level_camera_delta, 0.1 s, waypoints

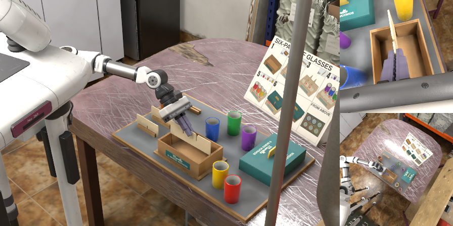R 62 1044 1394, 52 68 -51, -70 0 -72, 2. Base. Camera 1175, -1 57 82, 100 1 0

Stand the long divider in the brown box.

R500503500500500500498 B500500500
